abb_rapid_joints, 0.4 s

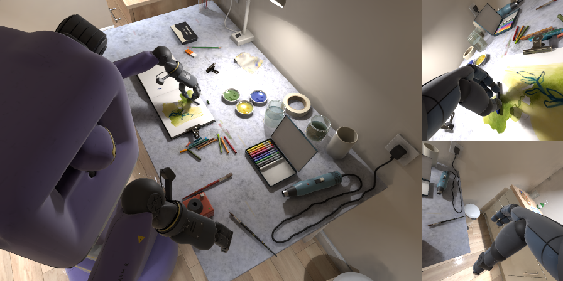R joints 80 24 -73 116 45 -102 79, 475 -63 1053, 0 0 -100, 100 0 0, 83, tips 17 -11 104, 26 92 107, 7 92 107. L joints -30 13 50 116 52 -66 -32, 224 522 805, 0 0 -100, -99 -12 0, 12, tips 17 -26 105, 26 -54 107, 7 -54 107. Torso joints 370. Camera 533 -221 1681, -15 53 -83, 96 29 1
T_ROB_R: MoveAbsJ [80.3,24.3,-72.7,116.1,44.9,-101.8,79.4], vmax, fine, tool0;
T_ROB_R: g_MoveTo 82.6;
T_ROB_R: Set_thumb [16.7,-10.8,104.2];
T_ROB_R: Set_index [26.3,91.8,106.6];
T_ROB_R: Set_middle [7.2,91.8,106.6];
T_ROB_L: MoveAbsJ [-29.8,12.8,49.8,115.6,52.4,-65.7,-31.6], vmax, fine, tool0;
T_ROB_L: g_MoveTo 12.3;
T_ROB_L: Set_thumb [16.6,-26.4,105.4];
T_ROB_L: Set_index [26.3,-54.3,106.8];
T_ROB_L: Set_middle [7.2,-54.3,106.8];
Set_torso [369.8];

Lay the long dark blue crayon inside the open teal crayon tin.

T_ROB_R: MoveAbsJ [80.3,24.3,-72.7,116.1,44.8,-101.8,79.4], vmax, fine, tool0;
T_ROB_L: MoveAbsJ [-30.9,13.4,48.4,113.9,53.9,-62.8,-32.5], vmax, fine, tool0;
T_ROB_L: g_MoveTo 12.8;
T_ROB_L: Set_thumb [16.4,-26.4,105.4];
T_ROB_L: Set_index [26.3,-54.5,106.8];
T_ROB_L: Set_middle [7.2,-54.6,106.8];
